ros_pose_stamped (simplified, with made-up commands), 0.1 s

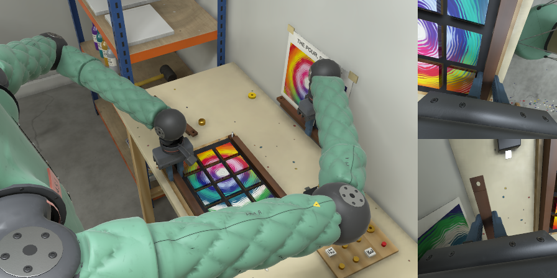R 921 81 112, 0 0 -100, -100 6 0, 21. L 503 208 29, 0 0 -100, -100 6 0, 21. Base. Camera 144 -590 1029, 37 61 -70, 85 -52 -1
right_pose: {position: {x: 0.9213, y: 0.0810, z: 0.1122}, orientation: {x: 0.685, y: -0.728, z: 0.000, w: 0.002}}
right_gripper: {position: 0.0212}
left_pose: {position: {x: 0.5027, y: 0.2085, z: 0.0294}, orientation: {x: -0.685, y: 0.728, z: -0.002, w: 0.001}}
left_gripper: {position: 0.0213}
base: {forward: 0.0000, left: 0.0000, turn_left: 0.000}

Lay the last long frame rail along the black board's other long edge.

right_pose: {position: {x: 0.9213, y: 0.0812, z: 0.1126}, orientation: {x: 0.685, y: -0.728, z: 0.000, w: 0.002}}
right_gripper: {position: 0.0000}
left_pose: {position: {x: 0.5013, y: 0.2085, z: 0.0270}, orientation: {x: -0.685, y: 0.728, z: 0.000, w: 0.000}}
left_gripper: {position: 0.0363}
base: {forward: -0.0001, left: 0.0000, turn_left: 0.000}
